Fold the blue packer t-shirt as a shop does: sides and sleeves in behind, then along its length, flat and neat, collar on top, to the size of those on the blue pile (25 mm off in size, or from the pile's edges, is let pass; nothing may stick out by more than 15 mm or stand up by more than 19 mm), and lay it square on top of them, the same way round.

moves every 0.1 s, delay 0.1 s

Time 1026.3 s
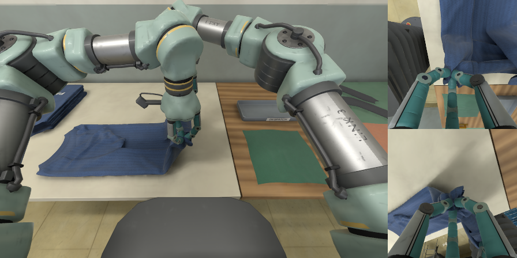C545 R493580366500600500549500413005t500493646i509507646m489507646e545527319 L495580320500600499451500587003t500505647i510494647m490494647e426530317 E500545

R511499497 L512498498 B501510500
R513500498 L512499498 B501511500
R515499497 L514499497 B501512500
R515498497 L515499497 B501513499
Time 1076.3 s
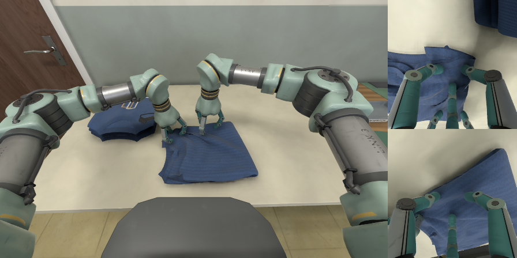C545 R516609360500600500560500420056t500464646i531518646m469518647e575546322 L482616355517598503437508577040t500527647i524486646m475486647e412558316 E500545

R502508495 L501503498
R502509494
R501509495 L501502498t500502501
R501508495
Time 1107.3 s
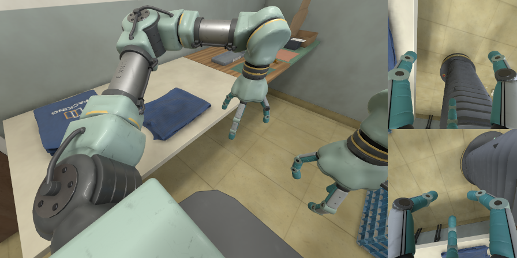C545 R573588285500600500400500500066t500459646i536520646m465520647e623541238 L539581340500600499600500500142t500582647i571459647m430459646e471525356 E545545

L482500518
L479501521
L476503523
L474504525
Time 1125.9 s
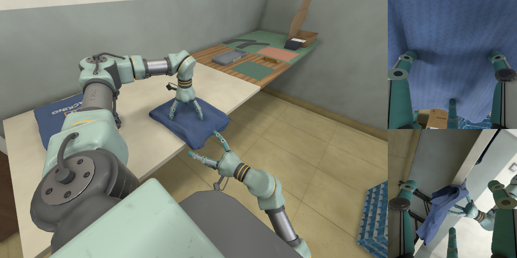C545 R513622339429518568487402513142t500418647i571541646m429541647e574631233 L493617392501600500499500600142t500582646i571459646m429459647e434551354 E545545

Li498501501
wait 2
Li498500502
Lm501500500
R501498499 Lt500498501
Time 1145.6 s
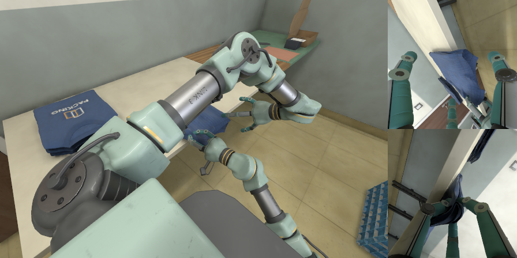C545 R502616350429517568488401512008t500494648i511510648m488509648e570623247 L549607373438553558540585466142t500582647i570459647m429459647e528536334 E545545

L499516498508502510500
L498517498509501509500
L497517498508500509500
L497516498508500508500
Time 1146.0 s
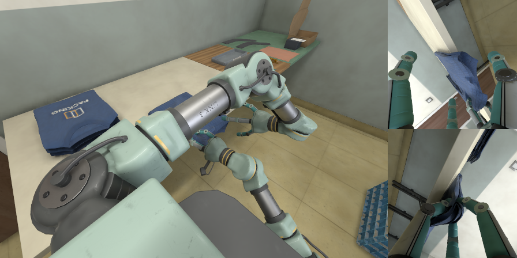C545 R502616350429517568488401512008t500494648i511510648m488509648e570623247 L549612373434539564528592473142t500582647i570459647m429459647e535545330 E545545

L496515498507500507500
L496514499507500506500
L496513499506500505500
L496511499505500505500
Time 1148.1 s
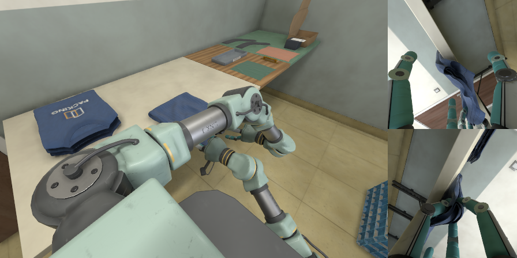C545 R502616350429517568488401512008t500494648i511510648m488509648e570623247 L541622378429519568514598487142t500582647i570459647m429459647e534561331 E545545

L487497511
L487497510
L487497510500501500500
L487498510
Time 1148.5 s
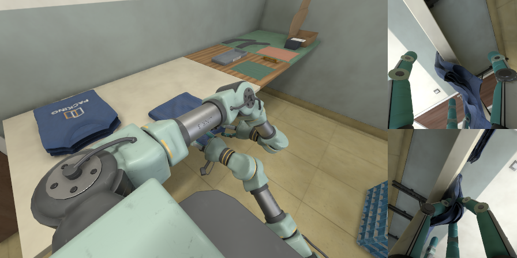C545 R502616350429517568488401512008t500494648i511510648m488509648e570623247 L536622382429519568514598487142t500582647i570459647m429459647e529560336 E545545

L488498510
L488497509
L491497507
L493497505
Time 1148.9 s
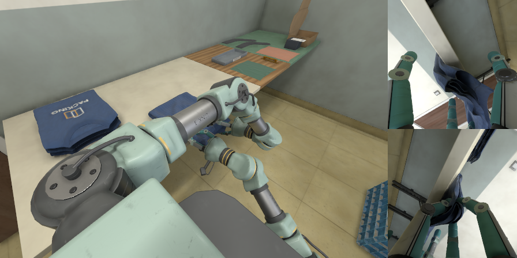C545 R502616350429517568488401512008t500494648i511510648m488509648e570623247 L532622386430519569514598487142t500582647i570459647m429459647e526559339 E545545

L496498502
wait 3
L500498498t500496500i497502500m503502500
Lt500488500i490506500m510506500
L501497497t500488500m510506500
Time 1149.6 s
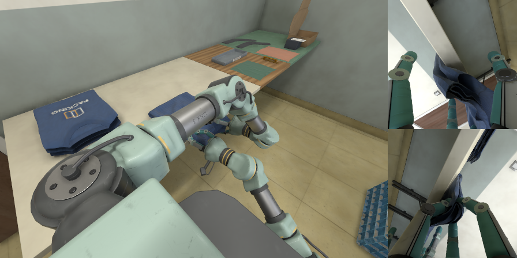C545 R502616350429517568488401512008t500494648i511510648m488509648e570623247 L531622387430519569514598487142t500579647i569460647m431460647e525558340 E545545

L502497497t500490499i491505499m509506499
L502496497t500494499i491505499m509506499
L502496497t500495500i491506500m509506500
L501496497t500495500i490506500m511506500
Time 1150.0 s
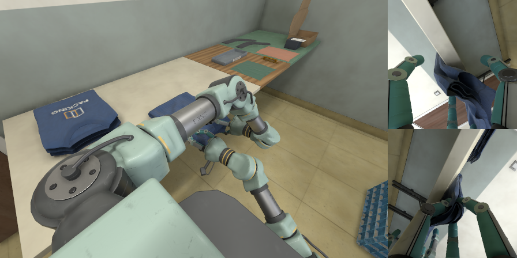C545 R502616350429517568488401512008t500494648i511510648m488509648e570623247 L531621387430519569514598487117t500567646i557467647m443467647e525558339 E545545

L501496496t500494500i489506500m511506500
L501496496500499501500t500492500i490506500m511506500
L502496497t500492500i490506500m510506500
L502496497t500491500i490506500m510506500
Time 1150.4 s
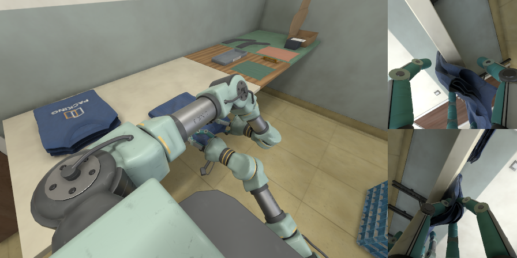C545 R502616350429517568488401512008t500494648i511510648m488509648e570623247 L532620386430519568514598487093t500560646i545474647m455474646e526557339 E545545

L502496497500500500500t500492500i491505500m504503500
L501496497t500491500i496502500m504502500
L501496497t500489500i497502500m503502500
L501496497t500496500i494504499m507504499
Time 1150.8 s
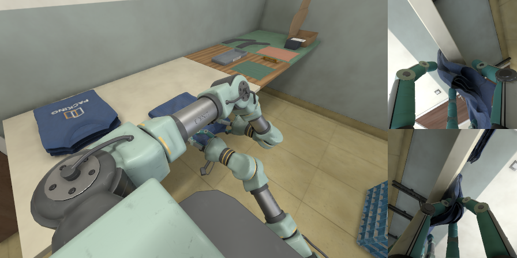C545 R502616350429517568488401512008t500494648i511510648m488509648e570623247 L533620385429519568513598487072t500549646i535480647m463479647e527557338 E545545

L501496497t500486497i479512493m520512494
L501496498t500477494i468518486m531518487
L501496498t500477494m527515488
L501495498t500488498i488507497m512507497
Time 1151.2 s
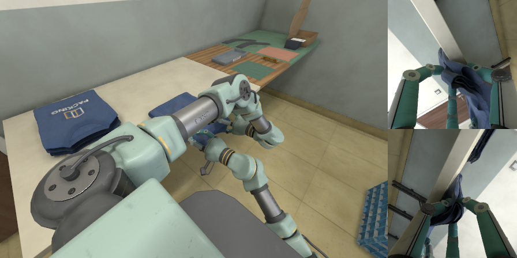C545 R502616350429517568488401512008t500494648i511510648m488509648e570623247 L533619385429519568513598487035t500533644i518490641m481489642e527556338 E545545

L501495497t500498501i500500504m500500504
L501495497t500503503i502498506m497497505
L501495497t500503502i502498504m497497504
L501495498t500500502i501499503m499499503
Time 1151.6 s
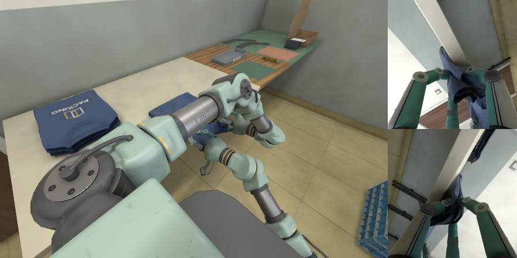C545 R502616350429517568488401512008t500494648i511510648m488509648e570623247 L534618384429519568513598487014t500523643i509495641m490495641e527555338 E545545

L501495498t500493499i493504498m507504499
L501496498t500487495i486508493m514508493
Lt500493497i492505496m508505496
L500497498t500498500i496501499m504501499
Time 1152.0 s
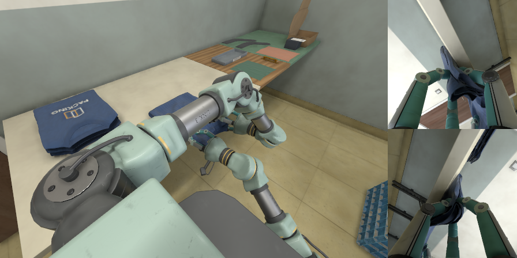C545 R502616350429517568488401512008t500494648i511510648m488509648e570623247 L534617384429519568513598487009t500519644i508496642m491496643e527554338 E545545

Lt500501501i498500500m502499500
Lt500502501i500499501m500499501
Lt500502501i501499501m499499501
Li501499502m499498501
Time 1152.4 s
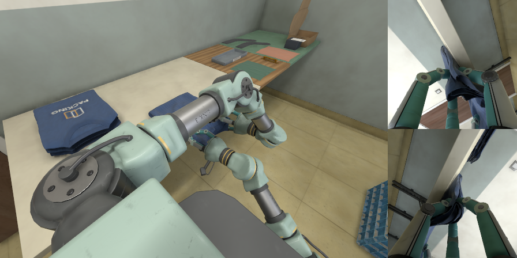C545 R502616350429517568488401512008t500494648i511510648m488509648e570623247 L534617384429519568513598487012t500521645i508496644m490495644e528554338 E545545

Lt500501501i502498502m498498501
hold
Lm499499501
hold
Lm499500501
Lt500501500
Lt500498499i497502499m503502499
Lt500492497i491506495m510506495
L500497498t500486494i484510489m517510489
Lt500485494i483510488m518510488
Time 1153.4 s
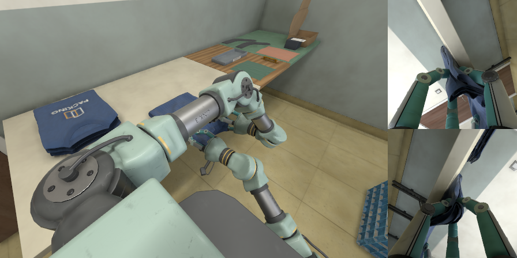C545 R502616350429517568488401512008t500494648i511510648m488509648e570623247 L534617384429519568513598487011t500520645i508495645m490495645e528554338 E545545

L500496498500500499500i483509489
L500496498
hold
L500497498i483509489m518509489
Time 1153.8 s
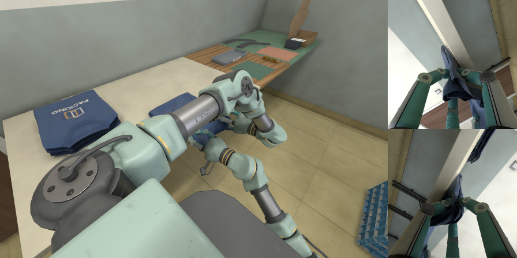C545 R502616350429517568488401512008t500494648i511510648m488509648e570623247 L534616384429519568514598487007t500517644i507497644m491497644e527553338 E545545

L501497498t500488494
Li482509488
Lm518509488
hold
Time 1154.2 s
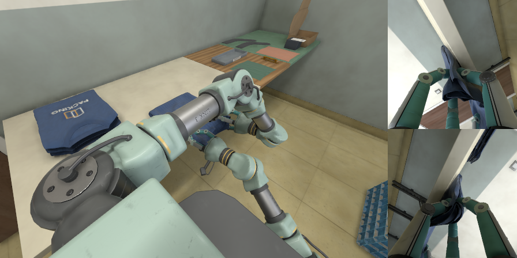C545 R502616350429517568488401512008t500494648i511510648m488509648e570623247 L534616383429519568514598487007t500517644i508497644m491497645e528553338 E545545

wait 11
R499496499499500498500 L499496499
R499493499498500497500 L498493499499501499500
R498489500497500495500 L498490500498501498500
R497487500496500495500 L498487501497500496500
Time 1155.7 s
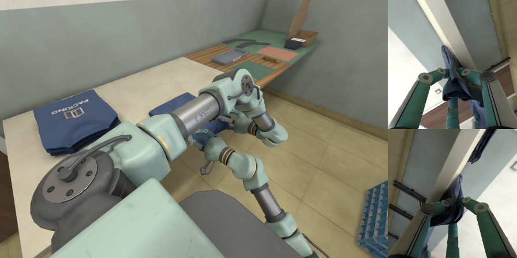C545 R502615350429519568486402513008t500494648i511510648m488509648e570622248 L534615384429520568514598486007t500517644i508497644m491497645e527552338 E545545

R497485500495500495500 L498485502495500495500
R497483500495500495500 L498483502495500495500
R497483501495500494500 L497483502494500495500
R496482501494500494500 L497483501494500494500
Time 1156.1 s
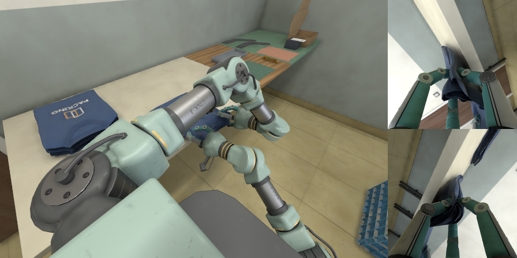C545 R501611350431527567480404518008t500494648i511510648m488509648e572618252 L534611384431527567519596481007t500517644i508497644m491497644e523546341 E545545

R496483501494500494500 L497483502494500494500
R496482500494500494500 L498482502495500494500
R497483500495500494500 L498482502495500494500
R497483500495500494500 L498482502495500494500
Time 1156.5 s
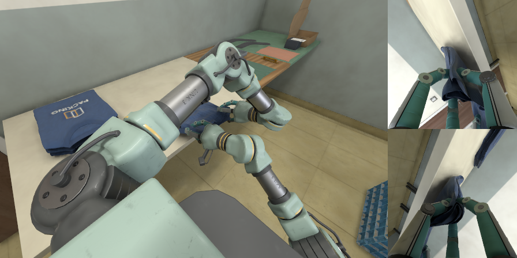C545 R500606351433537565473407525008t500493648i511510648m488509648e573611258 L533606385433537565526593474007t500517644i508497644m491497644e517539344 E545545

R497483501494500494500 L498482502494500494500
R496483501494500494500 L497483502494500494500
R497484501494500494500 L497483501495500495500
R497485500495500495500 L497485501496500495500
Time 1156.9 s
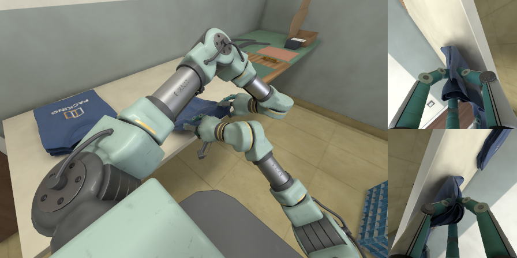C545 R499600352436546562466411532008t500493648i511509647m488509648e574602264 L532600386437546562533589468007t500517644i508497644m491497644e511533346 E545545

R497487499497500496500 L499487501496500496500
R498491499498500497500e502484508 L499491501497499497500
R499494499
R500496499
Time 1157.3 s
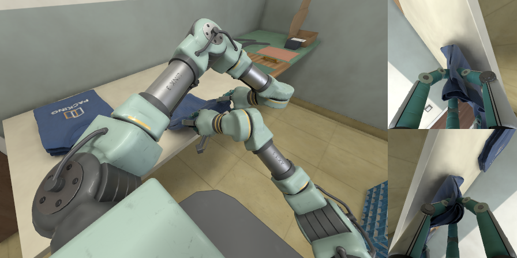C545 R498596352439553559461415536008t500493648i511509647m488509647e575594269 L532596387439553559538585463007t500517644i508497644m491497644e507529348 E545545

hold
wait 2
L500497498
R500496498 L500495498
R500491498e500493500 L500491498e502495500
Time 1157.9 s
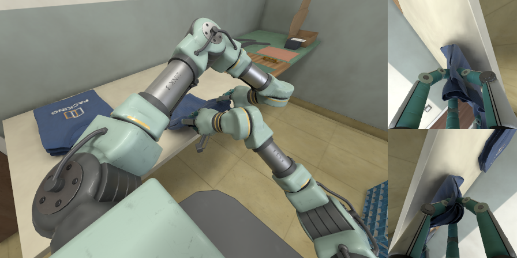C545 R498596352439553559461415536008t500493648i511509647m488509648e575594269 L532596387439553559538585463007t500517644i508497644m491497644e507530348 E545545

R500485498e499487500 L500485499e502489500
R500479498500500500500e499480500 L500479499e502483500
R499476498e499477500 L500475498e502480500
R499472498e500473501 L500472498e502476500
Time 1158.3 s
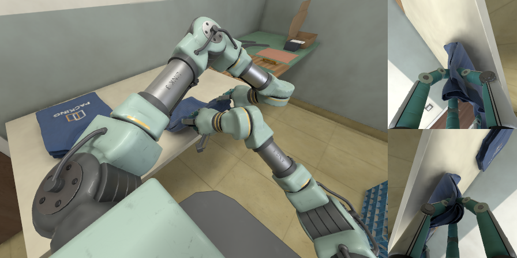C545 R498596352439553559461415536008t500493648i511509647m488509648e575595269 L532596387439553559538585463007t500517644i508497644m491497644e507530347 E545545

R500467499e500470502 L500467498e501472499
R500467499e500470502 L500467499e501472499
R500470498e500472501 L500470498e501475500
R500471498e500473500 L500471498e502476500
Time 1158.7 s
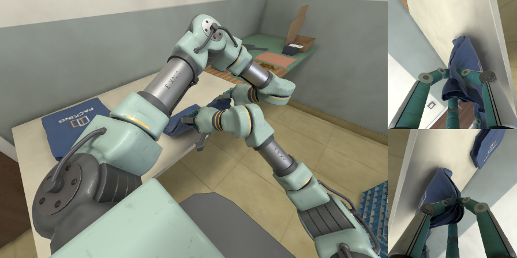C545 R498594352439553559461415536008t500493648i511509647m488509648e575593269 L532594387439553559538585463007t500517644i508497644m491497644e506528347 E545545

R500472498e500473500 L500472498e502476500
R500471498e500473500 L499471499e502476500
R500473498e499475500 L499473499e502477500
R500473498e499475500 L500473499e502477500
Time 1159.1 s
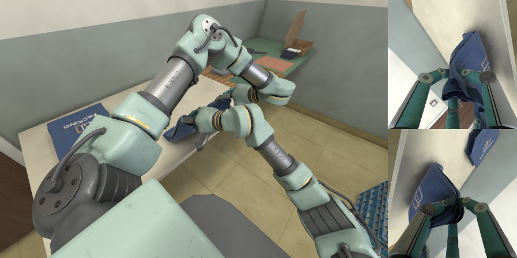C545 R498594352439553559461415536008t500493648i511509647m488509648e575594269 L532594387439553559538585463007t500517644i508497644m491497644e506529347 E545545

R500472498e499474500 L500472498e502477500
R500471498e500472501 L500471498e502476500
R500472498e500473500 L500472498e502477500
R500473498e500474500 L500472498e502477500
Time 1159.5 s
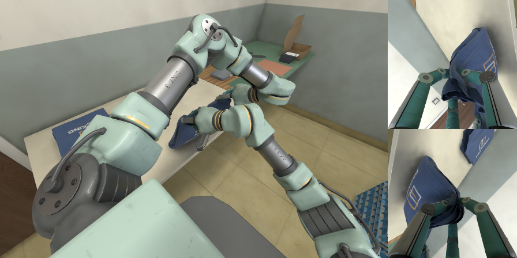C545 R498594352439553559461415536008t500493648i511509647m488509648e575594269 L532594387439553559538585463007t500517644i508497644m491497644e506529347 E545545

R500473498e499474500 L500472498e502477500
R500473498e499474500 L500472498e502477500
R500471498e499473501 L500471498e502476500
R499472498e500473500 L500472498e502477500
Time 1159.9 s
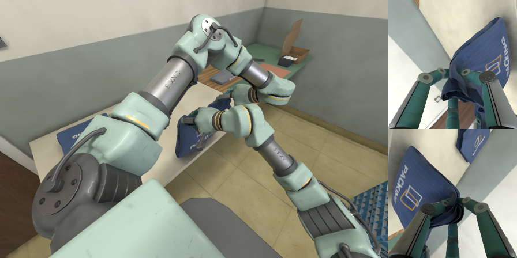C545 R498594352439553559461415536008t500493648i511509647m488509648e575594269 L532594387439553559538585463007t500517644i508497644m491497644e506529347 E545545

R499472498e500473500 L500472498e502477500
R499472498e499473500 L500472499e502476500
R500472498e499473500 L499472499e502476500
R500472498e499473500 L499472498e502476500
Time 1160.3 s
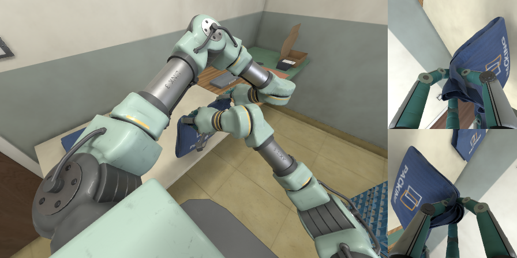C545 R498594352439553559461415536008t500493648i511509647m488509648e575594269 L532594387439553559538585463007t500517644i508497644m491497644e506529347 E545545

R500475498e500475499 L500474498e503478500
R500479498e499478498 L500479498e503482501
R500484498e499484499 L500485498e503488501
R500490498e499491499 L500490498
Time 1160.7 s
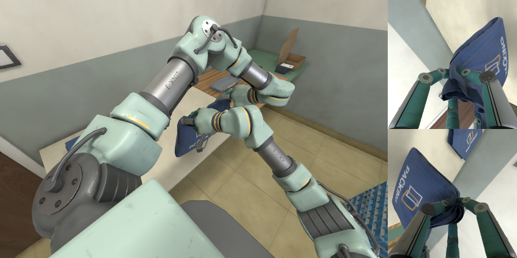C545 R498596352439553559461415536008t500493648i511509647m488509648e575595269 L532596387439553559538585463007t500517644i508497644m491497644e506530347 E545545

hold
hold
hold
hold
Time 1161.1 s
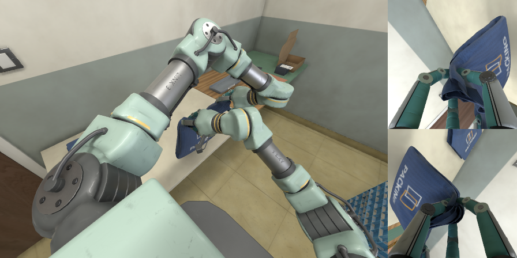C545 R498597352439553559461415537008t500493648i511509647m488509648e574595268 L532597387439553559538585463007t500517644i508497644m491497644e507530347 E545545

hold
hold
R500497498
hold
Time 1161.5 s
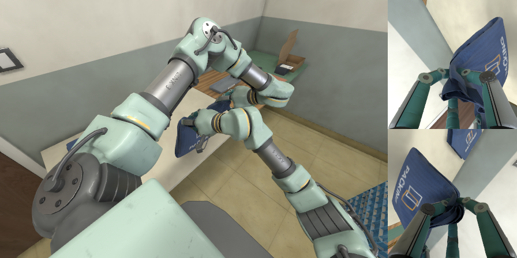C545 R498596352439553559461415536008t500493648i511509647m488509648e574594268 L532596387439553559538585463007t500517644i508497644m491497644e506529347 E545545

hold
R502496497499499500500 L500497498499499499500
R503495495499498500500 L501496498499498499500
R506494493498497499500 L502494497498497498500
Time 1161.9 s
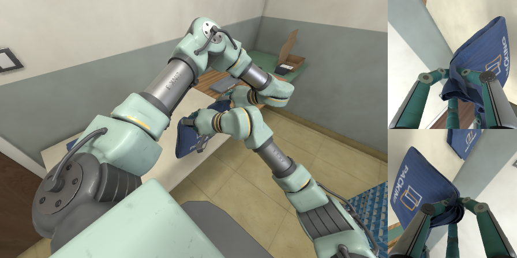C545 R498596352439554558461416537008t500493648i511509647m488509648e575594269 L532596387439554558539584463007t500517644i508497644m491497644e506529347 E545545

R507493492498496498500 L502493497498496497500
R510492491497495497500 L503491497497495496500
R511491490497494496500 L503491497497494496500
R513490489496493496500 L503490497496493496500
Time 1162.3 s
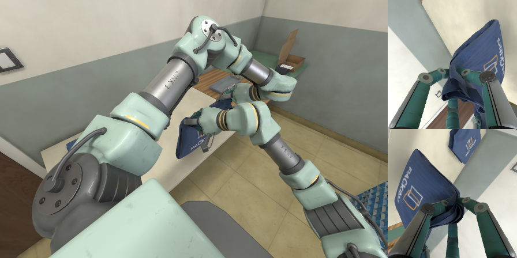C545 R501594349438557554457418537008t500493648i511509647m488509647e577591269 L533594387438558553544582463007t500517644i508498644m491497644e506529347 E545545

R514489488496492495500 L504489496496492495500
R516488487496491494500 L504488496496491494500
R518487486496490494500 L504487495496491494500
R519487485495490493500 L505487495496490493500
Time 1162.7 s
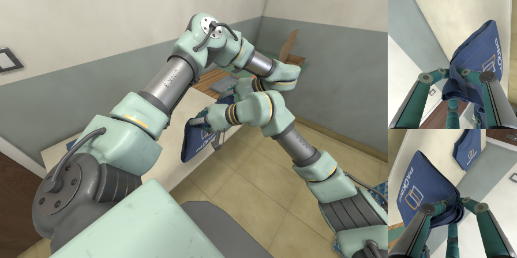C545 R507591345437564543447423536008t500493648i511509647m488508647e584582270 L534591385437565543553576463007t500517644i508498644m491497644e506527347 E545545

R521488485495489493500 L505487494496489493500
R524489484495488492500 L506488493496488492500
R526490482496487492500 L506489492496488492500
R527490481496487491500 L507490491496488492500
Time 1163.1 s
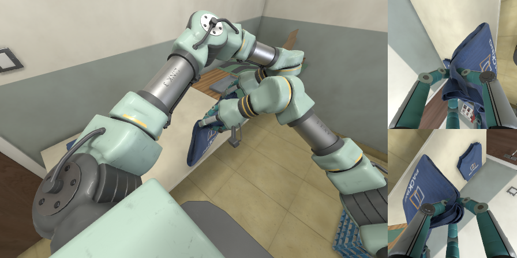C545 R515588340438572530435431532007t500493648i510509647m488508647e589572269 L536588384438573530565569468007t500517644i508498644m491497644e507526346 E545545

R527491481496487491500 L508491490497487492500
R528492482497487491500 L508493489497487492500
R528493482497487492500 L507493489498487491500t500487494
R529493483498487492500 L507494488498487491500
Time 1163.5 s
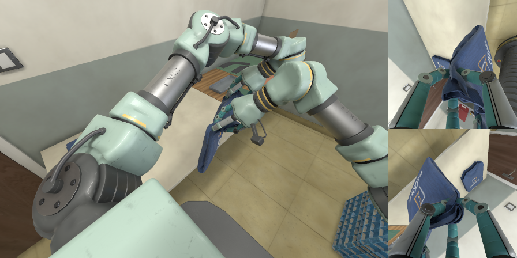C545 R524586334442579519425439524007t500493648i510510647m488508647e593565268 L539586381441579519575562475007t500517645i508498644m491497644e507526345 E545545

R529493483498488492500 L507493488498487491500
R529494483498488491500 L507494487498487492500
R529494483498487491500 L507494487499488492500
R529494483499487491500 L507494486499488492500m519509488
